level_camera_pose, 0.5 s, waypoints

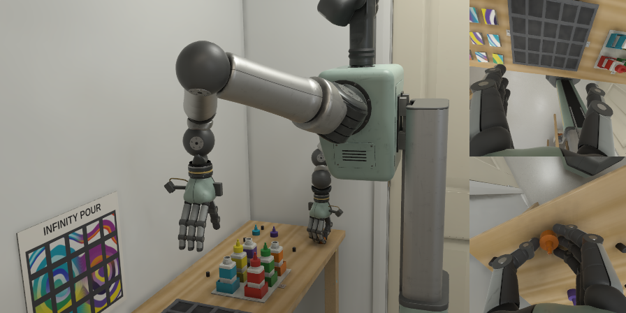R 305 734 1936, 0 100 0, -69 0 -72, 27, tips 0 -21 144, 23 17 146, 0 24 147, -23 16 146. L -95 450 1245, 0 100 0, 37 0 93, 126, tips 0 76 145, 23 -74 147, 0 -74 147, -23 -74 147. Base. Camera 1575, -1 20 98, 100 4 0
R576684734500600500431500428027t500500500i500500500m500500500r500500500 L476612561500600500537500593126t500500500i500500500m500500500r500500500 B500500500

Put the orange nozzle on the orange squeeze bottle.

R569672725500600499456499410013t500507498i500499499m500490498r500499499
